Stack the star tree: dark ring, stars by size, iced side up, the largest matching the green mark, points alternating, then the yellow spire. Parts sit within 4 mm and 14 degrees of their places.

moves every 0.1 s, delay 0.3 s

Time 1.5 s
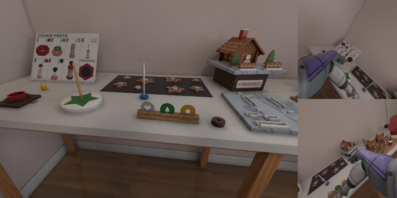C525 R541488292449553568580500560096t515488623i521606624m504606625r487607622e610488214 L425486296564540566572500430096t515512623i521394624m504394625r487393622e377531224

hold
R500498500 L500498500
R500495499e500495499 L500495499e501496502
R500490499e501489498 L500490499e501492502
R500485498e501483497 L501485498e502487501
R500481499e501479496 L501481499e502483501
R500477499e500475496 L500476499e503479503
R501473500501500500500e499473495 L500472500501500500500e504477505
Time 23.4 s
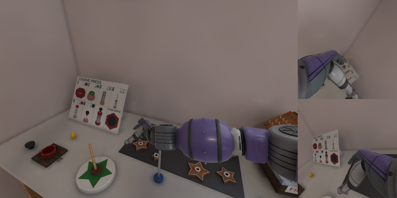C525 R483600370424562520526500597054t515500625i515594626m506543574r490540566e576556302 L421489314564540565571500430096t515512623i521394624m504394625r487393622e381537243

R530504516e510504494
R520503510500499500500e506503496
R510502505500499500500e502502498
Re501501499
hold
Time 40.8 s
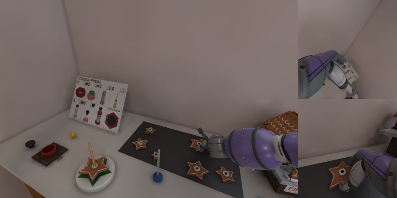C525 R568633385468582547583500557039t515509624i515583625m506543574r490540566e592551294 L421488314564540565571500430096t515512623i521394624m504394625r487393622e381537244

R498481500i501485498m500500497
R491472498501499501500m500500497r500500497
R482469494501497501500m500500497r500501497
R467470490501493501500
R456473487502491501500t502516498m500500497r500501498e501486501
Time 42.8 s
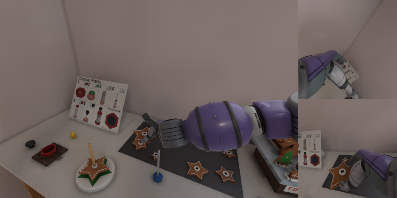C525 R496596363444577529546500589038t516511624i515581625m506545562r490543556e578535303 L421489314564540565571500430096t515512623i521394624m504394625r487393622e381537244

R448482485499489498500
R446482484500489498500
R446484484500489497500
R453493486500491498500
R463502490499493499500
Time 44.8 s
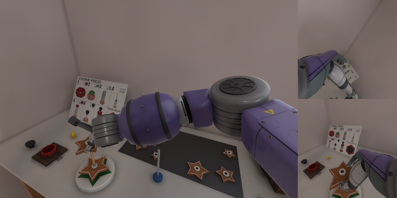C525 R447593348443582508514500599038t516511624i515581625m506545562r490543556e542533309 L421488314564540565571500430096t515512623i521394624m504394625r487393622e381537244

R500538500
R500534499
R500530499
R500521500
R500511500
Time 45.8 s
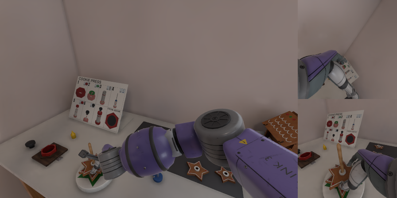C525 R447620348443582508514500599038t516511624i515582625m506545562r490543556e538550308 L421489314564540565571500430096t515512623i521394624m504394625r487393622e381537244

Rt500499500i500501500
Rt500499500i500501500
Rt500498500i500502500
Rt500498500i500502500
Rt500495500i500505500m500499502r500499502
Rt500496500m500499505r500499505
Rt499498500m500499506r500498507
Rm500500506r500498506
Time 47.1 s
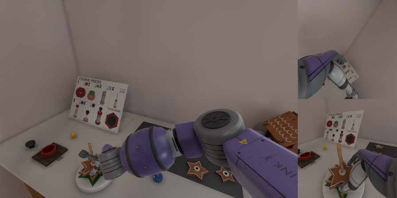C525 R448620348443582508514500599047t515505624i515589625m506544572r490540564e539550308 L421489314564540565571500430096t515512623i521394624m504394625r487393622e381537244

R536472504501501504500e541479501
R544469507500501506500
R549468510501501508500
R549469511501501509500
R551472510501501509500
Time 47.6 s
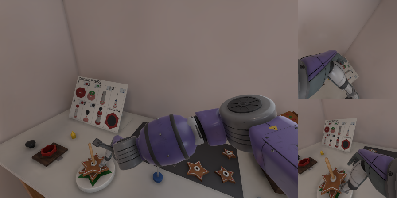C525 R460608349440580510515499599047t515505624i515589625m506544574r490540566e551542309 L421489314564540565571500430096t515512623i521394624m504394625r487393622e381537243

R551473509501502509500e555492479
R554477508502503509500e552494475
R555480507502504508500
R557484505501505507500
R556488502501506506500
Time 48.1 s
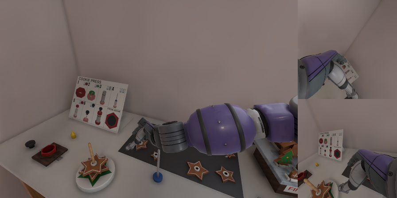C525 R486592354429569513518500598047t515505624i515589625m506544574r490540566e581537302 L421488314564540565571500430096t515512623i521394624m504394625r487393622e381537243

R553493500501506504500
R548496499501506503500e530500469
R537498499500505501500
R526499499500504501500
R513500499
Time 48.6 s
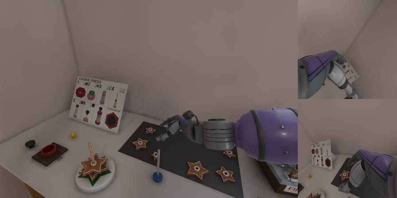C525 R513585355424561522527500596047t515505624i515589625m506544574r490540566e604537286 L421488314564540565571500430096t515512623i521394624m504394625r487393622e381537244

hold
hold
hold
hold
R498500499498500502500
R496499497496501505500
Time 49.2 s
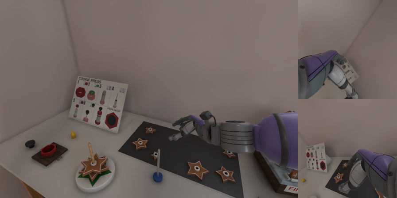C525 R523584355424560525532500595047t515505624i515589625m506544574r490540566e611537278 L421488314564540565571500430096t515512623i521394624m504394625r487393622e381537244

R492498495493501509500
R489498493490502513500
R486496492487502517500
R484493489484503521500
R482490488481503525500
R480488487478504528500
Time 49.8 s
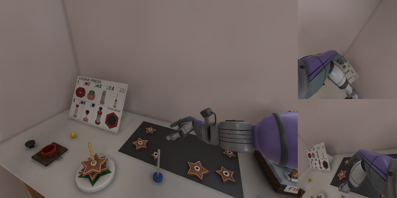C525 R520583353418553522533512594047t515505624i515589625m506544574r490540566e610537278 L421488314564540565571500430096t515512623i521394624m504394625r487393622e381537244

R479483487475505531500
R479479487471506534500
R481474488468506537500
R483470490466506540500e501509498
R486466493464507542500
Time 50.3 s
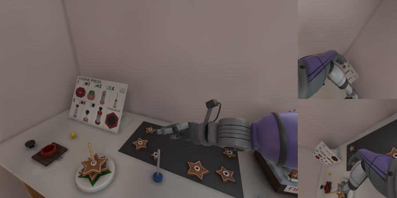C525 R509577347403518515523557579047t515505624i515589625m506544574r490540566e610539278 L421488314564540565571500430096t515512623i521394624m504394625r487393622e381537244

R490464496461507544500
R494462500459507545500
R499462504456507547500
R505463508454506549500
R510467511454506549500e502509497
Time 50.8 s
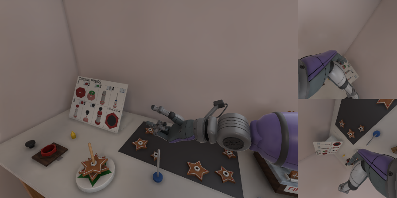C525 R502559343413463534473592530047t515505624i515589625m506544574r490540566e610543278 L421488314564540565571500430096t515512623i521394624m504394625r487393622e381537244

R516470514453506551500e501510497
R520475517453505552500e501510497
R524481519453505552500e500510497
R526489519454505552500
R527497518455505551500
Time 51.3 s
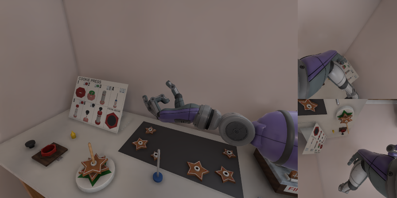C525 R507540349461454579410539478047t515505624i515589625m506544574r490540566e611546277 L421488314564540565571500430096t515512623i521394624m504394625r487393622e381537244

R527503517457506551500
R527508515458507550500
R526514512459508549500e501508496
R524518509462508546500e501509495
R522523505463509545500
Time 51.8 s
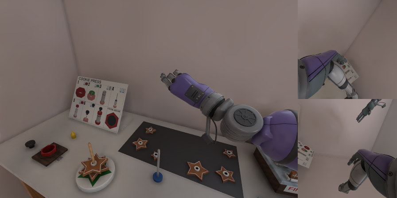C525 R522538360489510599421439497047t515505624i515589625m506544574r490540566e611550275 L421488314564540565571500430096t515512623i521394624m504394625r487393622e381537244

R519524501465511541500
R515525498467511538500
R513525495470511534500e500506497
R511525493472512531500e502506496
R508523490474511527500e501505497
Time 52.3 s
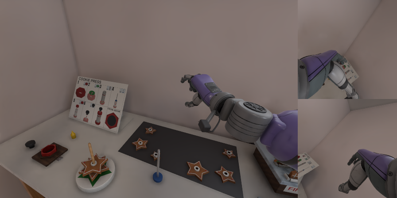C525 R533549363473558577490419557047t515505624i515589625m506544574r490540566e612553273 L421489314564540565571500430096t515512623i521394624m504394625r487393622e381537244

R507520489476510524500e500504497
R505519489479510520500
R504517489482509517500
R502515490484508514500
R502511491487506511500
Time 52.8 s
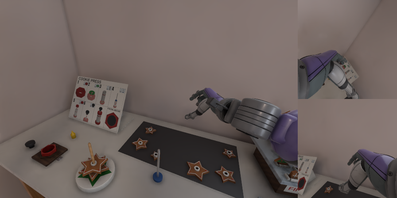C525 R537561358450569553538463585047t515505624i515589625m506544574r490540566e613555270 L421488314564540565571500430096t515512623i521394624m504394625r487393622e381537244

R501508493490504508500
R501505495493503505500
R501503497
hold
R501500500500500500500
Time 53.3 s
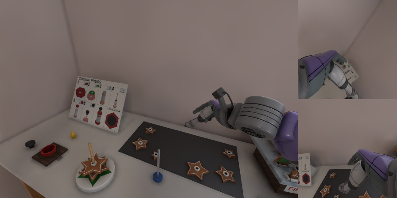C525 R538568353440568542554496584047t515505624i515589625m506544574r490540566e614556269 L421488314564540565571500430096t515512623i521394624m504394625r487393622e381537244

hold
hold
R503510498501502501500
R508521496501503502500
R514535494502505503500
R518544492503507504500
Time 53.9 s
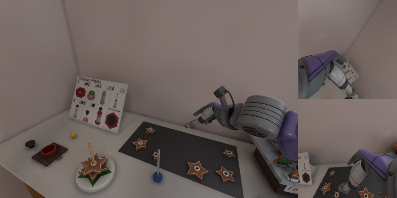C525 R538569352439568540555500583047t515505624i515589625m506544574r490540566e614555269 L421488314564540565571500430096t515512623i521394624m504394625r487393622e381537244

R519550491503508504500
R520552490502508502500
R521554491500508500500
R520553491498508498500
R520553492496508497500
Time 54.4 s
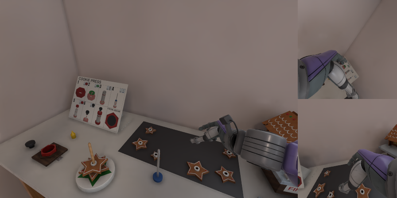C525 R545586349440563549563500578047t515505624i515589625m506544574r490540566e618555260 L421488314564540565571500430096t515512623i521394624m504394625r487393622e381537244

R518552492496508496500
R513546494497506497500
R507538497498503498500
R503526499499501499500e495512500
R501516499
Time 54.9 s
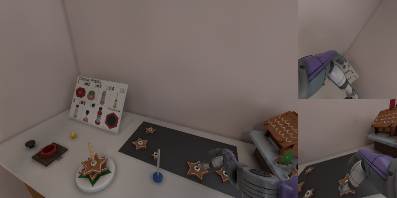C525 R556613345449566554573500568047t515505624i515589625m506544574r490540566e618563256 L421488314564540565571500430096t515512623i521394624m504394625r487393622e381537244

R500508500
hold
hold
hold
hold
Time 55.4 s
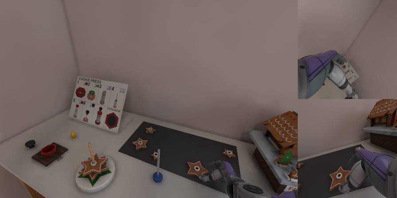C525 R558626344451568555575500566047t515505624i515589625m506544574r490540566e615569255 L421488314564540565571500430096t515512623i521394624m504394625r487393622e381537244

R495503506
R491508511
R490513511
R492515509
R496513505
R498510502
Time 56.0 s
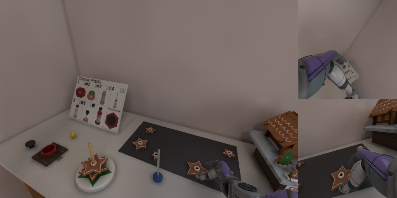C525 R556628347451568555575500566047t515505624i515589625m506544574r490540566e613572256 L421488314564540565571500430096t515512623i521394624m504394625r487393622e381537244

R500505500
hold
hold
Rt500503500i500496500
Rt500505500i500495500
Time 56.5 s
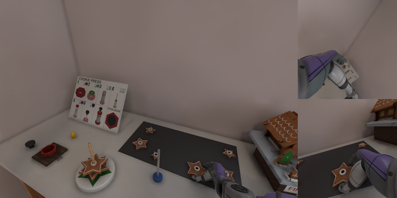C525 R554633349451568555575500566047t516505624i515589625m506544574r490540566e610578257 L421488314564540565571500430096t515512623i521394624m504394625r487393622e381537244

hold
Rt499505500i499495500
Rt499504500i499495500
Rt499504500i500495500
Rt499504500i500495500
Ri500495500
Rt499499500i499500500
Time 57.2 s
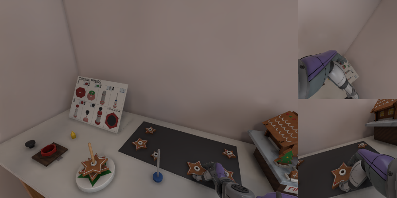C525 R554633349452568555575500566037t516511624i515582625m506544574r490540566e610578257 L421488314564540565571500430096t515512623i521394624m504394625r487393622e381537244

Rt499505500i500495500m500500499r500500499
Rt500511499i501489499m500500497r500500497
Rt500515498i501486498
R500499500i501486498m500500497r500500497
R500492500t500515498i501485498m500500497r500500497
R499482501m500500497
R495471502i501485498m500500497r500500497
R489464503501499500500e503488508
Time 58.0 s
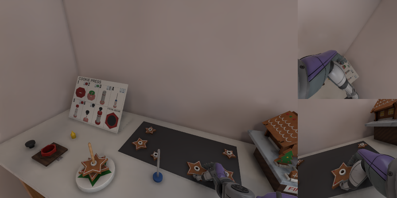C525 R554633348451568555575500566033t516513624i516579625m506544571r490540562e610578257 L421488314564540565571500430096t515512623i521394624m504394625r487393622e381537244

R480459506501499501500m500500497r500501497e499492513
R472456508502499502500e492499517
R465456509t501515498m500500497r500501498e486508520
R463457509502500502500e480511523
R461460508502499502500m500501498r500501499e476513526
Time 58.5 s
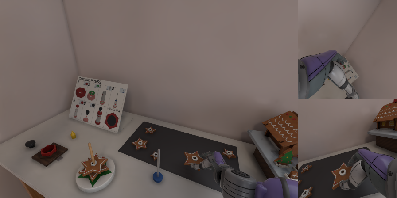C525 R548616350451567555574500567033t515513624i515579625m506544566r490541558e611573260 L421488314564540565571500430096t515512623i521394624m504394625r487393622e381537244

R460462507502499502500e472513527
R457466505502499502500e467513529
R454468504502499502500e463511530
R450473502502498501500e458511530
R448477500e454509529
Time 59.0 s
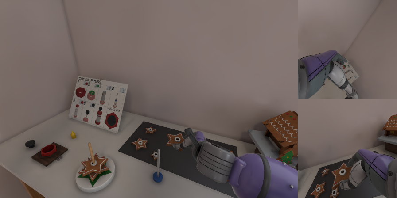C525 R529595354448564557574500567034t515514624i515579625m506545563r490542556e601579272 L421488314564540565571500430096t515512623i521394624m504394625r487393622e381537244

R447483497501498500500e452507526
R446486495500498500500e450504523
R445490494499498500500e448502521
R444492493e446499518
R444495493499499499500e446498514
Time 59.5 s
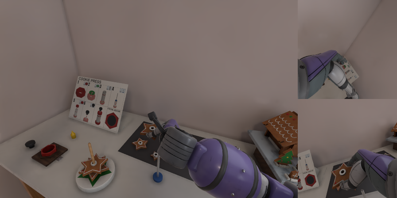C525 R503583354446562556572500570034t515514624i515579625m506545563r490542556e579583287 L421488314564540565571500430096t515512623i521394624m504394625r487393622e381537244

R444495492498499498500e446495510
R444497491498499498500e445493507
R445499491498499498500e448492504
R444501490498499498500e447491500
R447503490e450490496
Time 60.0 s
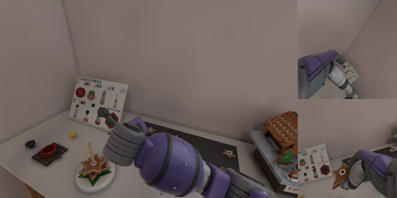C525 R474580351446565554570500571034t515514624i515579625m506545563r490542556e551583295 L421489314564540565571500430096t515512623i521394624m504394625r487393622e381537244

R456509491499500499500e462491496
R469516494499500499500e477490499
R483517497e490492502
R495511499e500495502
R501507500
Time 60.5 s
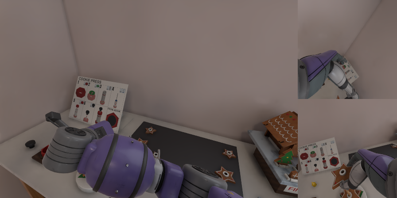C525 R449583346448568552570500571034t515514624i515579625m506545563r490542556e527578295 L421488314564540565571500430096t515512623i521394624m504394625r487393622e381537244

hold
R500501500
hold
R500501500
R500505500e501499502
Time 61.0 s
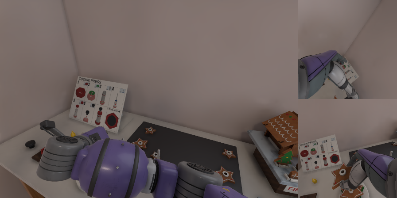C525 R446587346448568551570500571034t515514624i515579625m506545563r490542556e525576296 L421489314564540565571500430096t515512623i521394624m504394625r487393622e381537244

R500509500e502499502
R500511500e501501500
R500512500e501504498
R501516500e501506497
R501520500e501508496
R500526500e501510494
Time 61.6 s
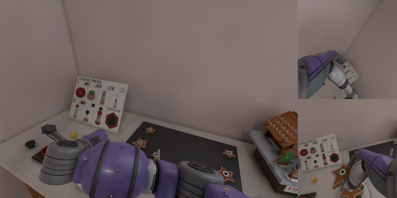C525 R446591346448568551570500571034t515514624i515579625m506545563r490542556e525576296 L421488314564540565571500430096t515512623i521394624m504394625r487393622e381537244

R500533500e501512492
R500535500e501513492
R500536500500500500500e501512492
R500532500
R500524500
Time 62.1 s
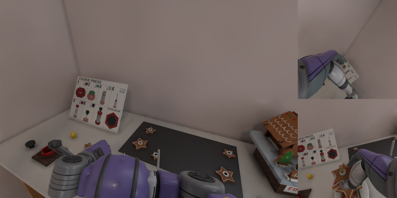C525 R446604346448568551570500571033t515514624i515579625m506545563r490542556e527581293 L421489314564540565571500430096t515512623i521394624m504394625r487393622e381537244

R500517499
R500509500
R500503500t502515498r500501499
hold
hold
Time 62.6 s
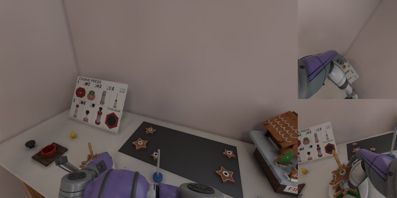C525 R446616346448568552570500571033t515514624i515579625m506545563r490542556e527586290 L421488314564540565571500430096t515512623i521394624m504394625r487393622e381537244

Rt501511499i501489499
Rt500503500i500497500
Rt500499500i500501500
Rt499499500i500501500
Rt500498500i500502500
Rt500498500i500502500
Rt500495500i500505500m500499502r500499502
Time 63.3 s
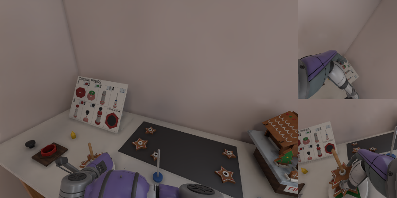C525 R446617346448568551570500571036t516512624i515581625m506545563r490543556e527586289 L421489314564540565571500430096t515512623i521394624m504394625r487393622e381537244

Rt499496500m500499505r500499505
Rm500500506r500499505
Rm500500506r500499505
R501498499m500500506r500499505
R504491496r500499504
R509483493r500499503
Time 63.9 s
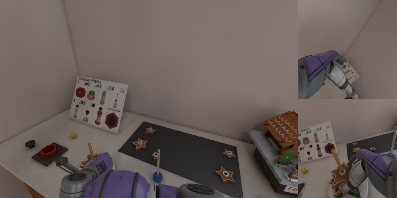C525 R446617346448568551570500571043t515507624i515586625m506544568r490542560e527586289 L421489314564540565571500430096t515512623i521394624m504394625r487393622e381537244

R516477494500499500500m500500501r500499502e519497509
R523476501501496501500e530495512
R529479518503490503500e546492514
R534480534504485505500e558489513
R537483543504483506500e562485511
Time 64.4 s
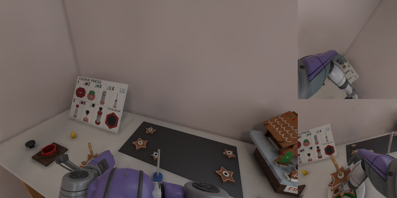C525 R450611343447568551570500572043t515507624i515586625m506544574r490540565e531586291 L421488314564540565571500430096t515512623i521394624m504394625r487393622e381537244

R537485546504483506500e559482507
R537488547503482506500e553479505
R538492546502482504500e546477503
R541499546501482502500e538475503
R540508542500484500500e527474504
